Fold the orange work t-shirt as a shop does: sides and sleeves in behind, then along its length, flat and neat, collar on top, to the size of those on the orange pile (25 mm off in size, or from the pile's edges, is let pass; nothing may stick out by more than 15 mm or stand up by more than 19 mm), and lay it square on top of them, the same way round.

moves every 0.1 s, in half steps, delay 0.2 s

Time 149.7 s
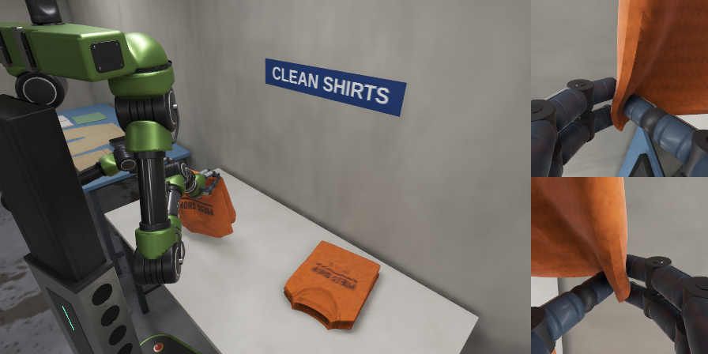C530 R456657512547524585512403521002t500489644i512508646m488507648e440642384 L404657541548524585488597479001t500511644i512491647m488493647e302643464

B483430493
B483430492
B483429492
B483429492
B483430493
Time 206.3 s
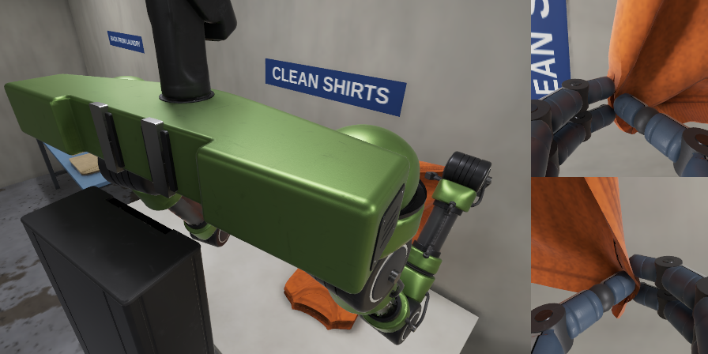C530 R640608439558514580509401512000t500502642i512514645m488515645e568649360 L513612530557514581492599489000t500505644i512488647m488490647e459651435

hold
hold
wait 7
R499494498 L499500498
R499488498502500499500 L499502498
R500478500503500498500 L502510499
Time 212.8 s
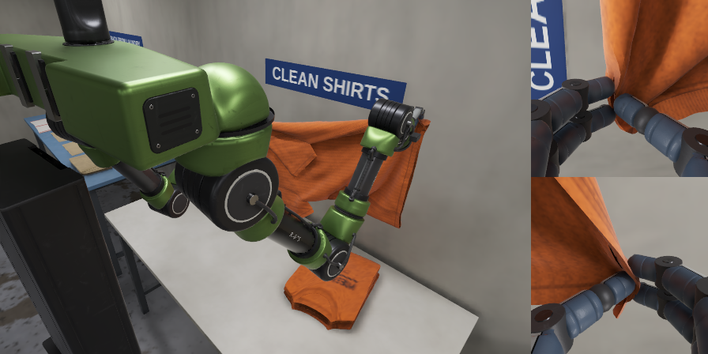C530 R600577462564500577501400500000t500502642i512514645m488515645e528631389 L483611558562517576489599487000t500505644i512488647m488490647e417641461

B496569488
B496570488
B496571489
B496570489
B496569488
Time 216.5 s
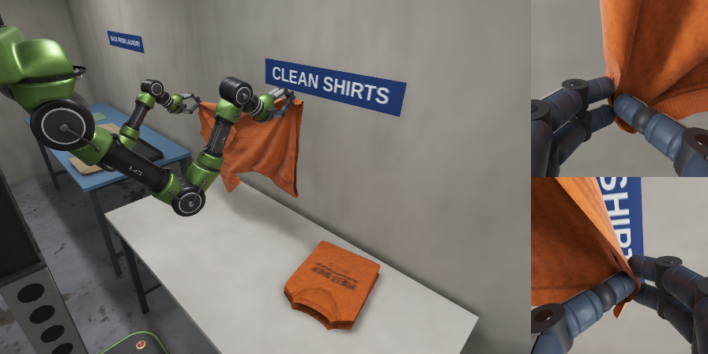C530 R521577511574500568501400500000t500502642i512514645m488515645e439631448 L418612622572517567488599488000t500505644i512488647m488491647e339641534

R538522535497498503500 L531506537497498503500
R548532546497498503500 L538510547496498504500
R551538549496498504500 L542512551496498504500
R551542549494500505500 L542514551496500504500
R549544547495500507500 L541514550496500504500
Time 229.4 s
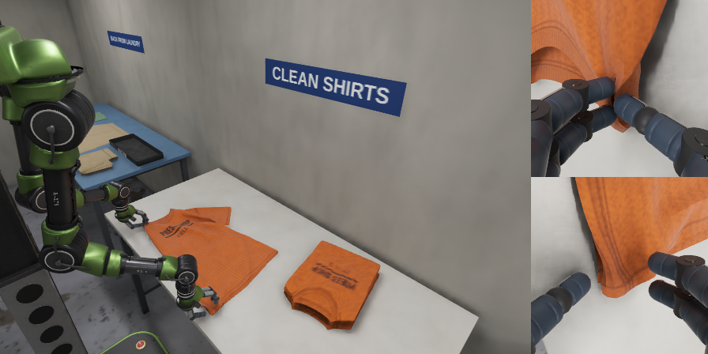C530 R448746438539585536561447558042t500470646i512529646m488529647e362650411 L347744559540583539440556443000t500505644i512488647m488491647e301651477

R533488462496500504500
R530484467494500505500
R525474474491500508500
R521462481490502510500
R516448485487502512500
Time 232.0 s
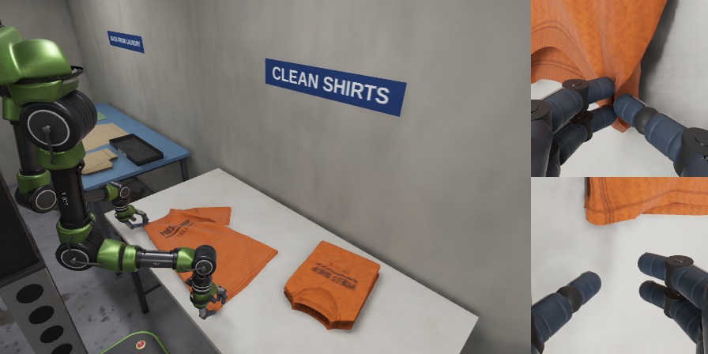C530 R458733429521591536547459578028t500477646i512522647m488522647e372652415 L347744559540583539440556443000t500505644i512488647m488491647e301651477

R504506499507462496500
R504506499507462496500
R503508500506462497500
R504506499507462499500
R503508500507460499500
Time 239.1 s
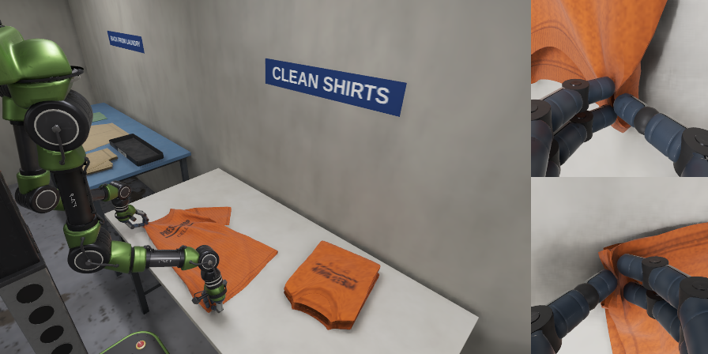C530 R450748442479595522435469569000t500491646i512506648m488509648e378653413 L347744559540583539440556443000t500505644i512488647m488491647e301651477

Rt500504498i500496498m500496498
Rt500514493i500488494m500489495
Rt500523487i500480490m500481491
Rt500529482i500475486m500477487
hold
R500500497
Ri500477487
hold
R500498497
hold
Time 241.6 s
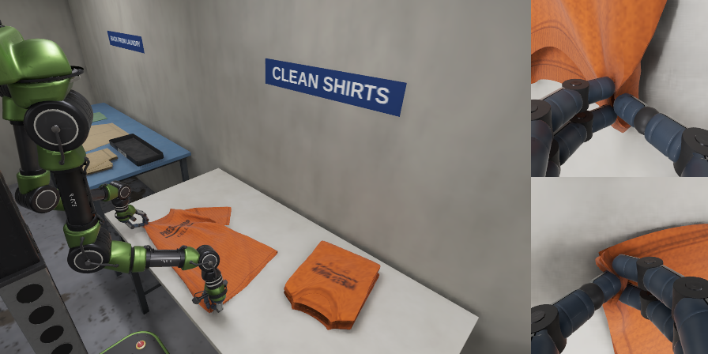C530 R451746442478595524436467570000t500494645i512504647m488504647e377653413 L347744559540583539440556443000t500505644i512488647m488491647e301651477

R499454493510508507500
R500454492508508509500
R499454490508508509500
R499462493507506507500
R499472496
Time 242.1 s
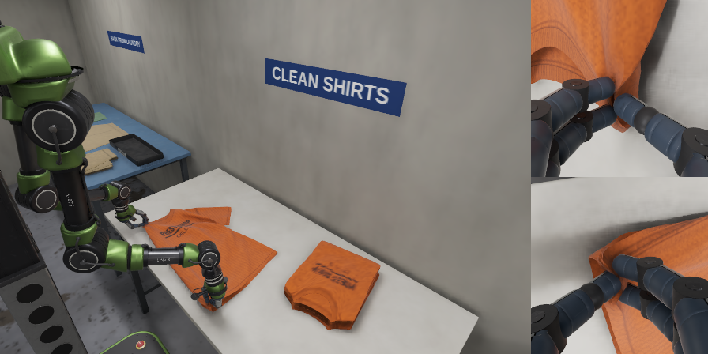C530 R451737440475592531442460571000t500494645i512504647m488504646e375653414 L347744559540583539440556443000t500505644i512488647m488491647e301651477

R499482496503502503500
hold
hold
hold
hold
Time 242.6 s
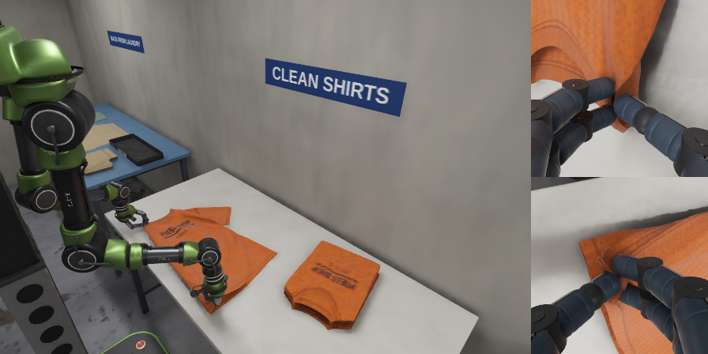C530 R451733440473591533444457571000t500494645i512504647m488504646e375653414 L347744559540583539440556443000t500505644i512488647m488491647e301651477

hold
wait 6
R500498500500502500500
R500496500503502500500 L500498500
R501492501504504502500 L500496500
R503488503504506502500 L501494501
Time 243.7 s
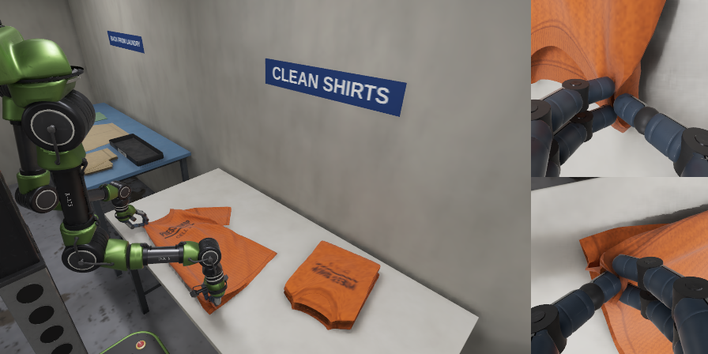C530 R451733440473590534444457571000t500494645i512504647m488504647e375653414 L347744559540583539440556443000t500505644i512488647m488491647e301651477

R506482503504508504500 L503492503500500497500
R507476505507510505500 L503490503
R508470506510512507500 L504488504
R510466507511514509500 L505486506501500499500
R514460509512518508500 L508482509
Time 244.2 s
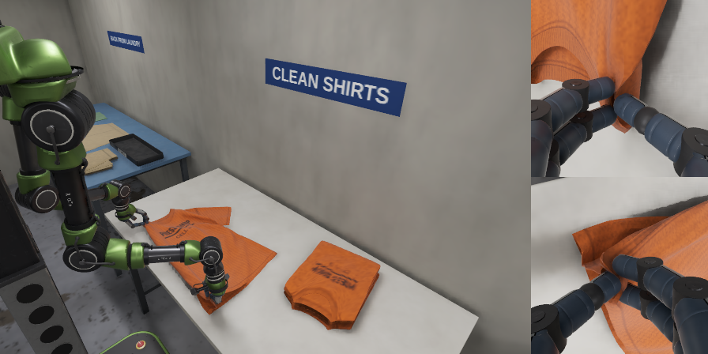C530 R452730441473588539450453572000t500494645i512504647m488504646e376653414 L348743560541583539440556443000t500505644i512488647m488491647e301651477

R515456510514520509500 L510480510503500497500
R518450513517522509500 L512476513
R521446516518522511500 L514472515503500497500
R523440519519524509500 L516466518504500496500
R526434522522526509500 L521464519504500496500
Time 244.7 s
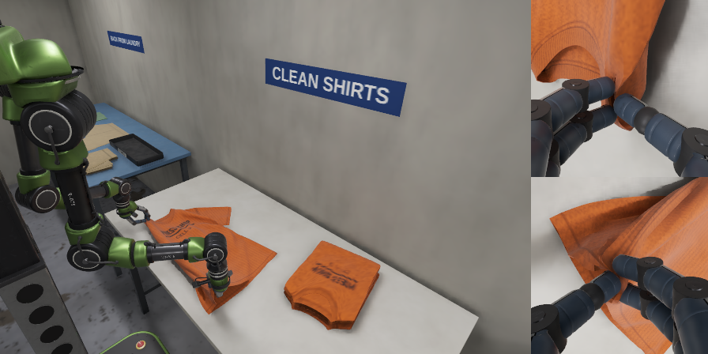C530 R455721444474582551463443573000t500494645i512504647m488504646e379653415 L350739562542581540441558444000t500505644i512488647m488491647e301651478

R529426525522528509500 L523458522506500495500
R531422528525530509500 L526454525
R534418531525530509500 L529450528506500495500
R536418532525528507500 L530448529505500493500
R537416534525526507500 L531448531505500493500
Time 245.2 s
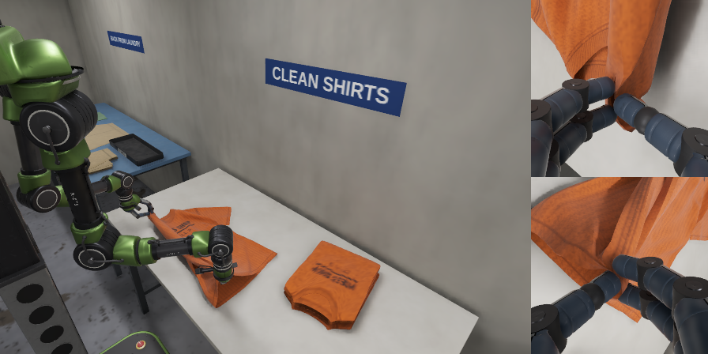C530 R462706450481571568481430569000t500494645i512504647m488504646e383653416 L355730567544579542443562446000t500505644i512488647m488491647e301652480

R538416535525526504500 L533446532506500492500
R540414537525526504500 L534444534507500493500
R541412538524526502500 L534442534507500493500
R542412540524524502500 L537438537507500493500
R544410541525522501500 L540434540506500492500
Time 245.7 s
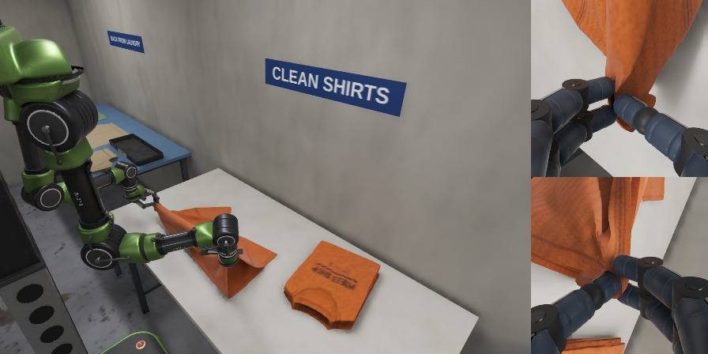C530 R470689458493558581496419558000t500494645i512504647m488504646e388654417 L362719573548575546446566448000t500505644i512488647m488491647e302652483

R546408544525522501500 L544428544507502490500
R548406549524522499500 L546424547507504490500
R552402550524522499500 L550418551510504490500
R555402553524522497500 L553414552512504489500
R557400556524522497500 L557410556510504488500
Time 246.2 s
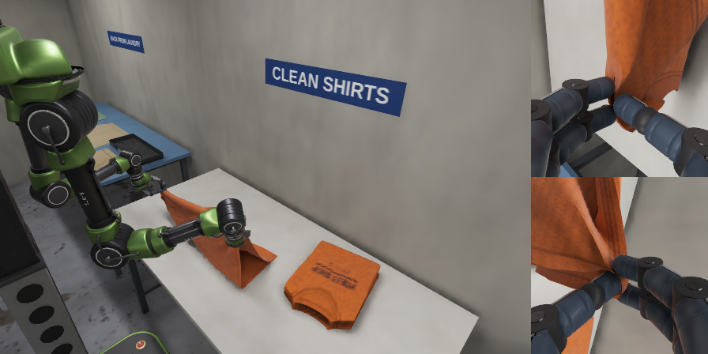C530 R480670467507544590504410544000t500494645i512504647m488504646e395653417 L372705582553570549449572453000t500505643i512488647m488491647e306653490

R559400557524522497500 L559408557510504488500
R560400559523520495500 L561406560510506488500
R560400562521518497500 L563406562510506488500
R563400562520518495500 L564406563512506486500t500477486
R564402563517518495500 L564406563510506488500
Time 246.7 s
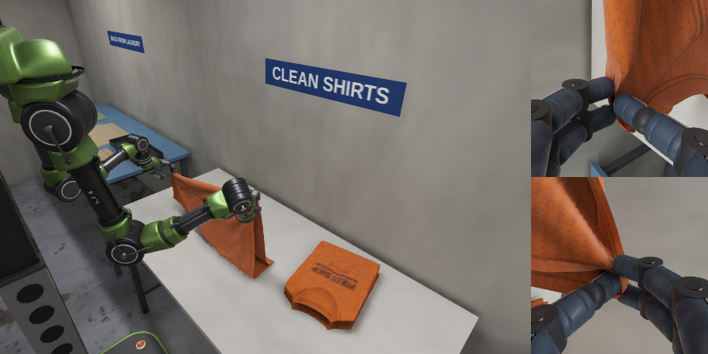C530 R493650479521529593507404528000t500494645i512504647m488504646e405652420 L384686594560561552454579460000t500504643i512488647m488491647e313653501

R564404563516518496500 L564408566510504488500
R563406565513516496500 L564410566510504488500
R563408565512514495500 L563412565510504488500
R564410563510514496500 L564414563510504488500
R564412563509512497500 L564416563509504489500
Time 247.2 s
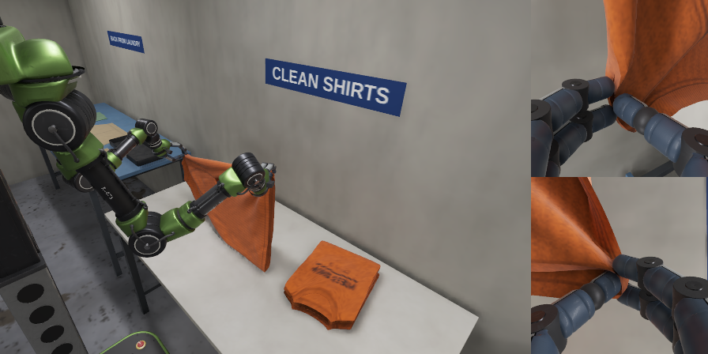C530 R507631493532519593507402518000t500494645i512504647m488503646e419647425 L398668608566552554460585467000t500504643i512488647m488491647e322651515

R565412565506512497500 L565416565509504489500
R565414565506512497500 L565418565509502489500
R567416566506512497500m500480489 L567420566509502489500t500484490m500515492
R568418568506512497500 L568420568509502489500
R568418568503512497500 L568420568507504490500
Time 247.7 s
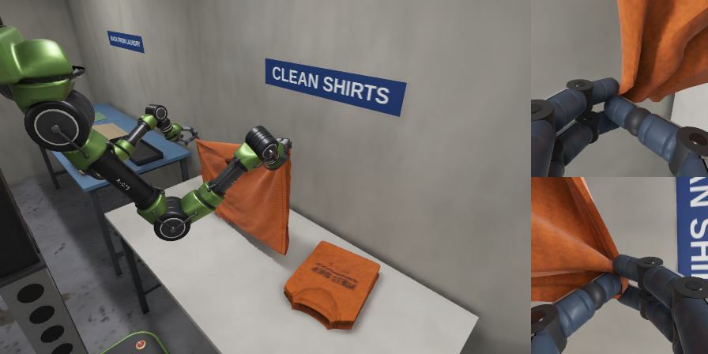C530 R521613506540514590507401513000t500494645i512504647m488503646e434638434 L412652621571544555466590473000t500498640i512491646m488497644e333645530

R567422566503510497500 L567422566507504490500
R564426563503510497500 L564424563507502490500
R560430559 L560430559507502490500
R556436554501508499500 L557434556507502490500
R552442550501506499500 L553442552506502492500
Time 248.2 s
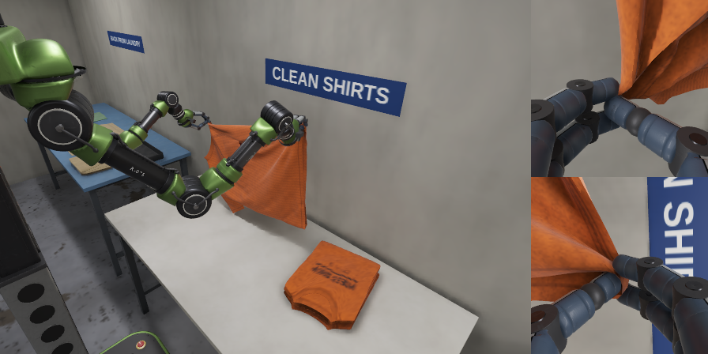C530 R536598520546512588506401510000t500494645i512504647m488503646e447626444 L427636635575536556471593479000t500498640i512491646m488497644e343635543

R546448547501506499500 L548448549505502493500
R542454543 L542452543505502493500
R537458537501504499500 L537458537
R531464531 L531464531504500496500
R527470527 L527468527503500497500
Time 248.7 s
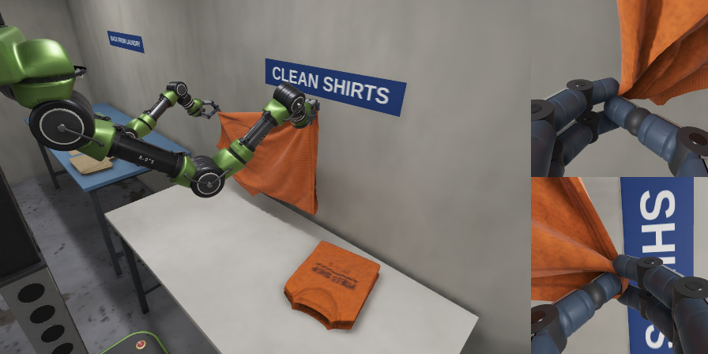C530 R546588530549511587506401509000t500494645i512504647m488503646e455613451 L437626645578530555476595482000t500498640i512491646m488497644e350624552

R522476521500502500500 L520474522503500497500
R516480518 L516476518
R511484512 L511484512
R505488506501502499500 L507488507501500499500
R501492501 L501494504
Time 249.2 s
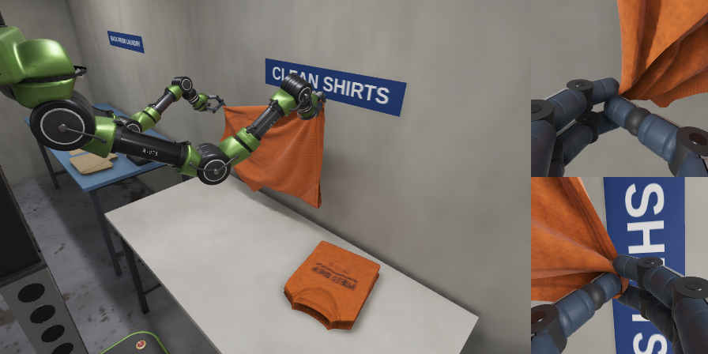C530 R551584535550511586506401509000t500494645i512504647m488503646e459606454 L442621650578528556477596484000t500498640i512491646m488497644e354618556

hold
hold
hold
hold
hold
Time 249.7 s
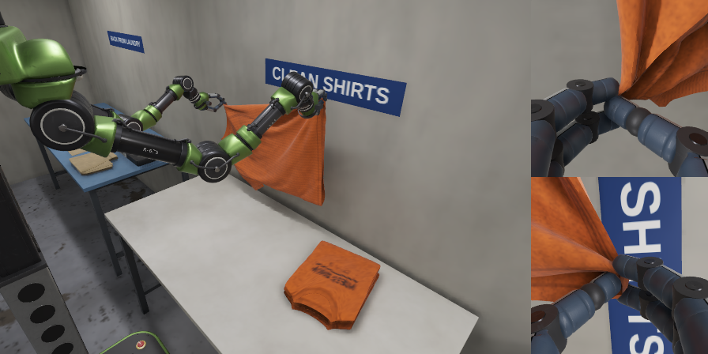C530 R552583535550510586505401508000t500494645i512504647m488503646e459605454 L443621650578528556477596484000t500498640i512491646m488497644e354618556

L494496497
hold
hold
hold
hold
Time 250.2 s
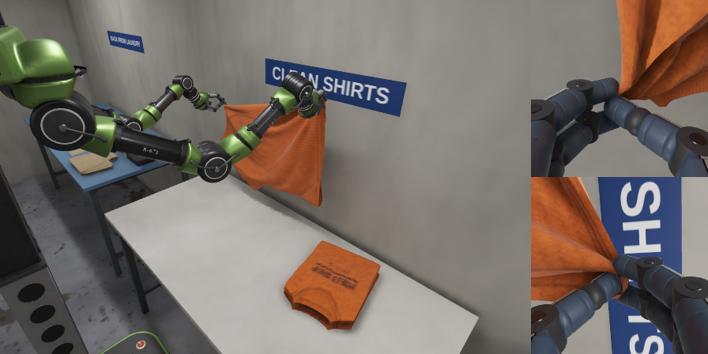C530 R552583535550510586505401508000t500494645i512504647m488503646e459605454 L443620650578528556477596484000t500498640i512491646m488497644e354618556

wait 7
R497498497
R496502498 L497500497
R496506498 L497504497
R493514501 L496514496
R490522501500498500500 L496522496
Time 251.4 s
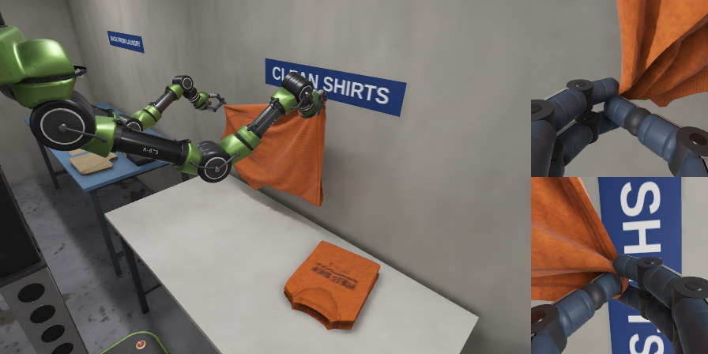C530 R552584535550510586505401508000t500494645i512504647m488503646e459606454 L443621650578528556477596484000t500498640i512491646m488497644e354618556

R487534501 L493532493499500501500
R483546499500496500500 L492542491497500503500
R479556498500496500500 L489550488497500503500
R476562495500496500500 L486558485497500503500
R475570488500496500500 L481564479497500503500
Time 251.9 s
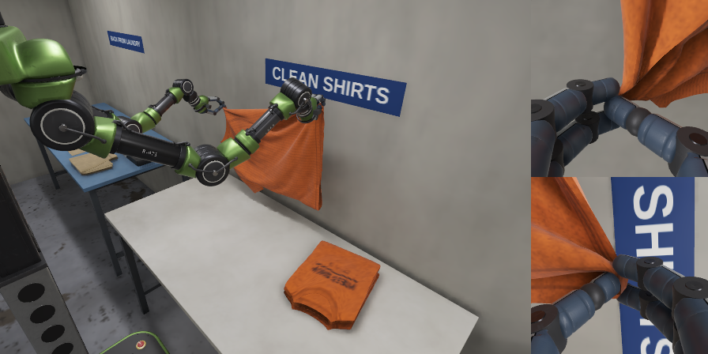C530 R550590536549510586505401509000t500494645i512504647m488503646e456610453 L442627649578529556476596483000t500498640i512491646m488497644e353620554

R471574478500496500500 L474572475497500506500
R462578465500494500500 L462576465497498506500
R451582453 L452582454497498506500
R440584444499494501500 L441584443495498507500
R432584435 L433582434495498507500
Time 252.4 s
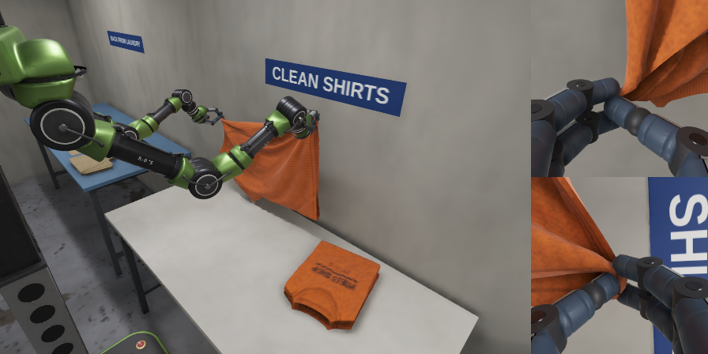C530 R544605533546511588505401509000t500494645i512504647m488503646e449622448 L438641645577533555474595481000t500498640i512491646m488497644e348629548

R428582431499494501500 L428582431494496505500
R425580428499494501500 L425584428494496505500
R426580429496494501500 L426584429495496507500
R429582432496494501500 L429584432495498507500
R432584435494492503500 L432584435494498508500
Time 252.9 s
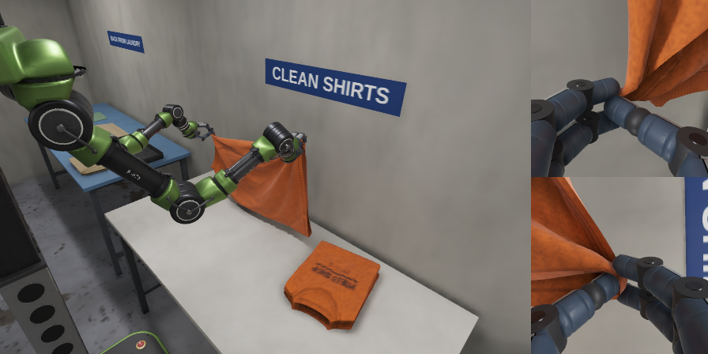C530 R531622520543512589506401511000t500494645i512504647m488503646e435637438 L424659632574538556470593477000t500498640i512492646m488497644e337641535

R433586437494490503500 L433586437494498508500
R434586438493490504500 L433586437493496510500
R436586437490490504500 L433588437491496511500
R436584437488488505500 L433586437491496511500
R436584437486486505500 L434586438491496511500
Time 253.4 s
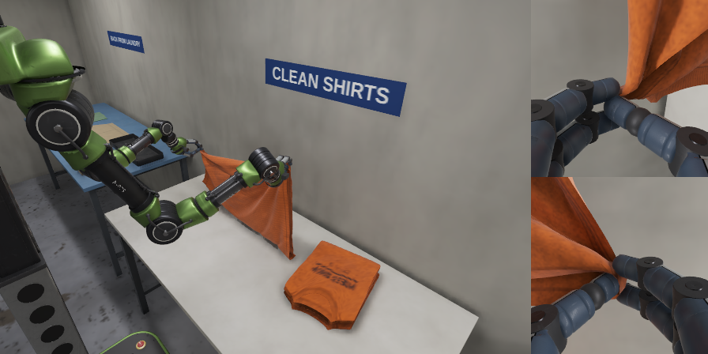C530 R517640507538517591507401515000t500494645i512504647m488503646e421646429 L410676619570544555465590473000t500498640i512492646m488497644e327649521

R434584438486486505500 L436586437491498511500
R436584440484486504500 L436586437490498512500
R436584440483486505500 L436586437490498512500
R437584438483486505500 L436584440490496512500
R437584438483486505500 L437582441490496512500
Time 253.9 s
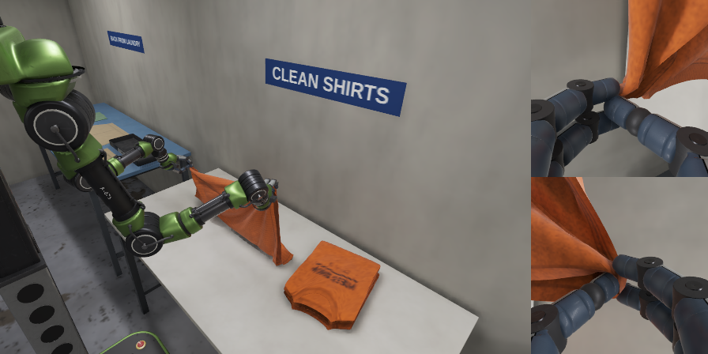C530 R504658494529527592508404526000t500494645i512504647m488503646e409650423 L397694606565554553459584466000t500498640i512492646m488497644e319652510

R436586437483486505500 L437582441490496512500
R436586440481486504500 L437584438488496514500
R436586440481486504500 L435588435488496514500
R436584440480486505500 L432592435488496514500
R437586438479486503500 L432592435488496514500
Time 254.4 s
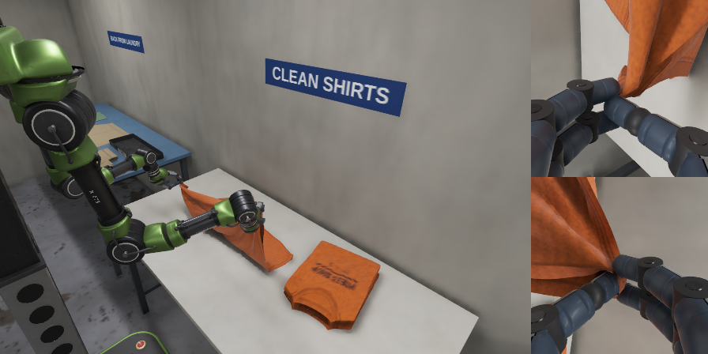C530 R491676482519539590508408538000t500495645i512504647m488504646e398653419 L385712594559563551452578459000t500498640i512492646m488497644e312653500

R437586438479486503500 L432592435487496515500
R436586440477486502500t500526484 L433588437487494515500
R437584441477486502500 L439582440488496514500
R437584441477486502500 L443574444488496514500
R436584440477486502500 L451560453488498511500
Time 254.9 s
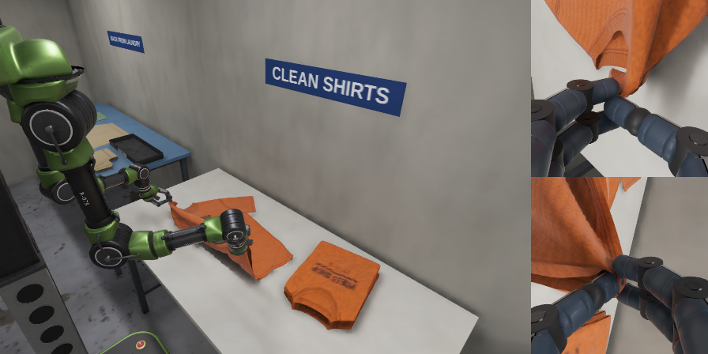C530 R479694470509552585506415552000t500495645i512504647m488504646e389654417 L371731582550573547447569451000t500498640i512492646m488497644e308653493

R436584440476486501500 L459546462490498510500
R434584438476486501500 L469532469493498507500
R434584438476486501500 L474522475494498505500
R434582438477486499500 L478516479494500505500
R433582439477484499500 L481512482
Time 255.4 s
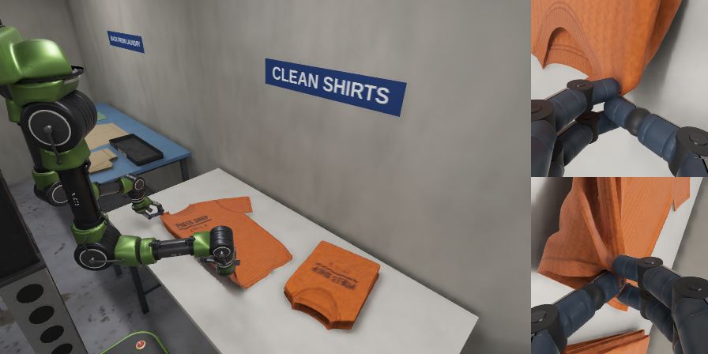C530 R466711458500565576501424565000t500495645i512504647m488504646e379653416 L362742573545579542443561445000t500498640i512492646m488497644e306653491

R433580439476486498500 L482512484497500506500
R433580439476486498500 L484510485497500506500
R437574441477486496500 L485508487
R441568445479488498500 L489506488497500503500
R447562451480490496500 L490504490
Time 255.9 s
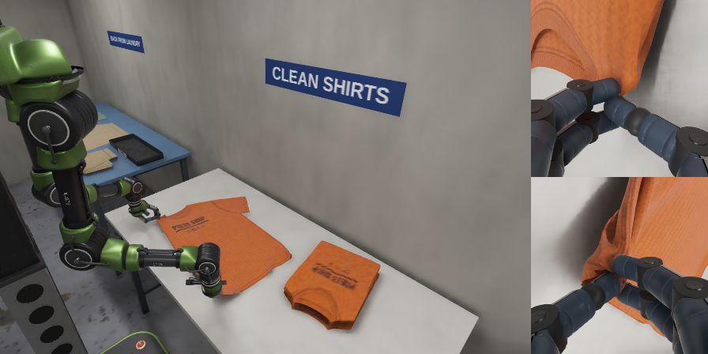C530 R453728445494576565493435576000t500495645i512503647m488504646e371652415 L358745570542582540441558444000t500498640i512492646m488497644e306653489

R452556457482490498500 L493502493
R459548462485492498500 L495502494499500501500
R466540466487492498500
R471532472490494498500
R475526479492496497500
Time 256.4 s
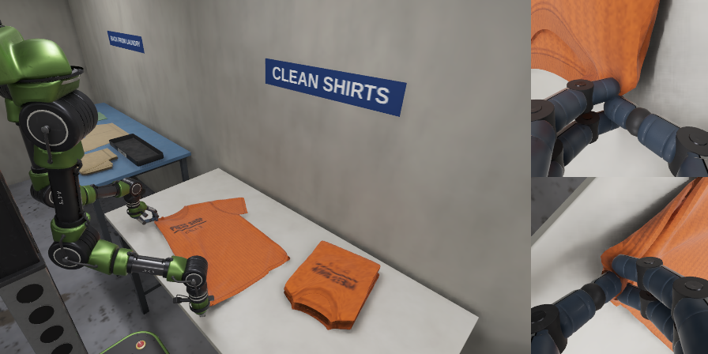C530 R443741436491584554486445583000t500495645i512503647m488504646e365651415 L357746568541583539440556443000t500498640i512492646m488497644e306653489

R482518484493496498500
R486512488
hold
hold
hold
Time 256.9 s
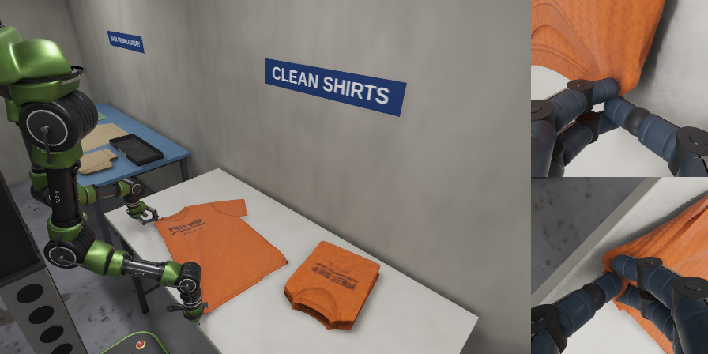C530 R439745432490586550483449585000t500495645i512503647m488504646e364651415 L357746568541583539440556443000t500498640i512492646m488497644e306653489

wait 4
L500500500
hold
hold
hold
Lt500485491m500514493
Rt500513491i500489493m500491494 L499500499t500496497i500509495m500504497
Rt500490499i500512499m500512500 Lt500518504i500490500m500485502
Rt500476501i500523500m500522500 Lt500533505i500480500m500477502
Rt500471502i500529500m500529501 Lt500532505
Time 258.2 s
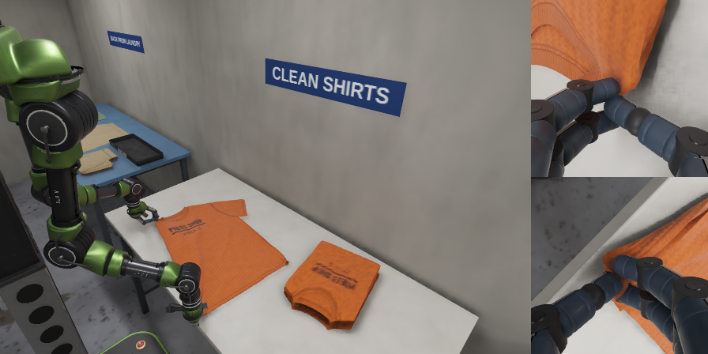C530 R438745432490586549483450585000t500495644i512504647m488505646e363651415 L357746568541583539440556443000t500499641i512492646m488496645e306653489

Rt500478501 Lt500522502i500482501m500481501
Rt500490500i500511500m500511500
hold
hold
hold
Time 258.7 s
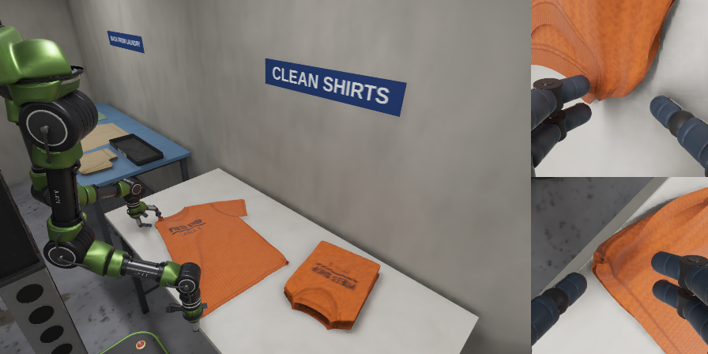C530 R438745432490586549483450585050t500466645i512533647m488533647e363651415 L357746568541583539440556443046t500532645i512468647m488469647e306653489

Lt500503500
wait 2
Lt500503500
Lt500504500
hold
R500500497
R503498492 L493498504
R506496483499502499500 L487498509497500503500t500503501
R512492469496504498500 L474492522496500504500t500503501
R520486460493508498500 L465486533493500507500
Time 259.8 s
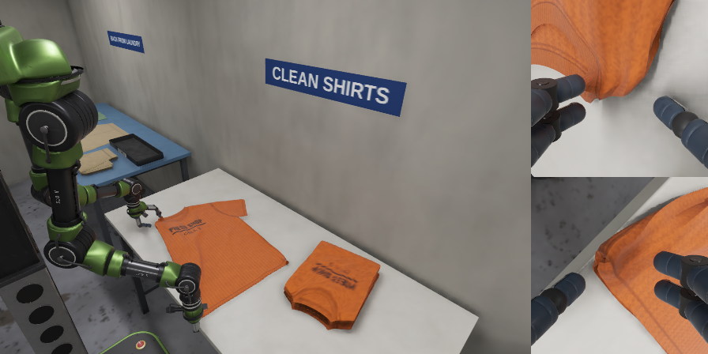C530 R439745431490586549483450585050t500466645i512533647m488533646e364651416 L356746569540583538440556443050t500534645i512467647m488468647e306653489

R524476461493514498500 L468476533491500508500
R528464474490518498500 L479464530491500511500t500498500
R537448499487526498500 L496446528490502512500
R547432522486532499500 L510432529490506512500
R559426540486538499500 L521424532491508511500
